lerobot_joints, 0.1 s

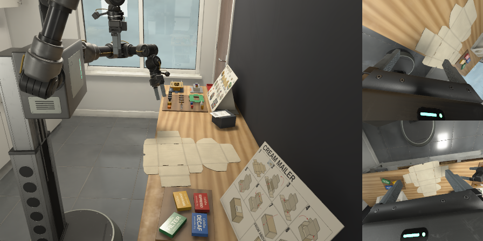R joints 158 4 -101 106 -57 62 -155, 318 1 530, 0 0 -100, 0 100 0, 110. L joints 77 62 -72 107 -70 5 -27, 526 323 196, 21 -43 -88, 26 -84 48, 110. Torso joints 792. Base. Camera 448 -1234 746, 12 90 -41, 99 -11 4
{"right_j1.pos": 157.5, "right_j2.pos": 4.2, "right_j3.pos": -100.7, "right_j4.pos": 105.6, "right_j5.pos": -57.1, "right_j6.pos": 62.4, "right_j7.pos": -155.4, "right_grip.pos": 100, "left_j1.pos": 76.9, "left_j2.pos": 61.7, "left_j3.pos": -72.5, "left_j4.pos": 107.0, "left_j5.pos": -70.4, "left_j6.pos": 5.4, "left_j7.pos": -26.9, "left_grip.pos": 100, "t1.pos": 792.1, "forward.pos": 0.0, "left.pos": 0.0, "turn_left.pos": 0.0}

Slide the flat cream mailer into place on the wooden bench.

{"right_j1.pos": 157.5, "right_j2.pos": 4.3, "right_j3.pos": -100.6, "right_j4.pos": 105.7, "right_j5.pos": -57.0, "right_j6.pos": 62.3, "right_j7.pos": -155.3, "right_grip.pos": 100, "left_j1.pos": 85.6, "left_j2.pos": 52.1, "left_j3.pos": -81.6, "left_j4.pos": 107.7, "left_j5.pos": -69.8, "left_j6.pos": -0.5, "left_j7.pos": -44.1, "left_grip.pos": 100, "t1.pos": 792.6, "forward.pos": -0.2, "left.pos": 0.0, "turn_left.pos": 0.0}
